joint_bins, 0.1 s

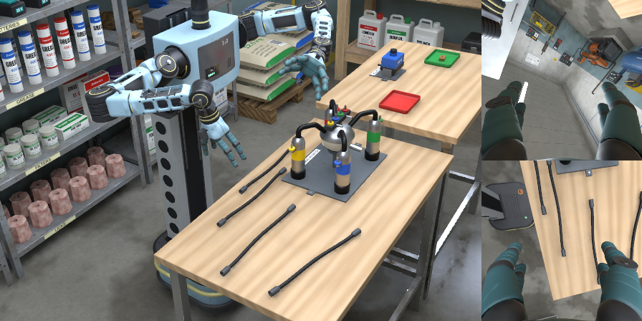R joints 42 90 -33 123 100 -85 41, 398 -324 227, 13 20 -97, 99 -13 10, 112, tips 19 -66 131, 19 66 131, -19 66 131, -19 -66 131. L joints 105 24 -100 87 22 11 23, 565 -140 442, 31 -95 -3, 81 28 -52, 112, tips 19 66 131, 19 -66 131, -19 -66 131, -19 66 131. Torso joints 687. Base. Camera 1409 -1481 1179, -53 65 -54, 79 61 -5

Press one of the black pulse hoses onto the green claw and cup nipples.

128 128 128 128 128 128 128 255 128 128 128 128 128 128 128 128 128 128 128 128 119 138 148 143 146 92 160 255 128 128 128 128 128 128 128 128 128 128 128 128 128 128 128 128
